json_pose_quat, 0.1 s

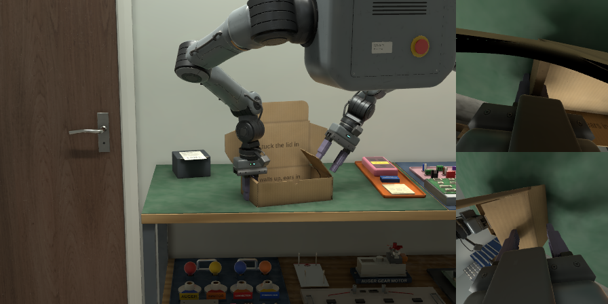R 471 -116 101, 1 56 -83, -1 -83 -56, 58. L 475 139 15, 0 0 -100, -1 -100 0, 13. Base. Camera -1347 793 610, 93 -30 -23, -31 -95 0
{"right": {"position": [0.471, -0.116, 0.101], "rotation": [0.294, -0.956, 0.006, -0.004], "gripper": 0.058}, "left": {"position": [0.475, 0.139, 0.015], "rotation": [0.002, 1.000, -0.007, 0.001], "gripper": 0.013}, "base": [0.000, 0.000, 0.000]}

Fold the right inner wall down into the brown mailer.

{"right": {"position": [0.470, -0.099, 0.083], "rotation": [0.260, -0.966, 0.006, -0.004]}, "left": {"position": [0.474, 0.139, 0.012], "rotation": [0.002, 1.000, -0.007, 0.000], "gripper": 0.005}}
